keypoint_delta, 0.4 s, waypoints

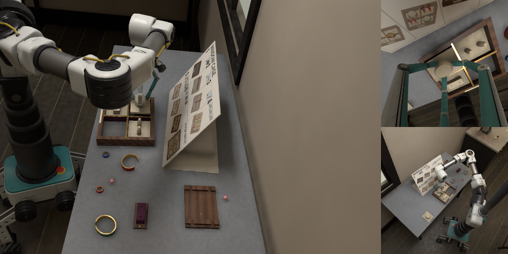R -94 811 992, 0 100 0, -82 0 -57, 43, tips 0 -28 199, 25 15 199, -24 14 199. Base. Camera 1707, 8 68 73, 99 -12 0

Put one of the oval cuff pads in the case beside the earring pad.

R501505500488500492512500509t500505499i493496498m507496498 B500500500
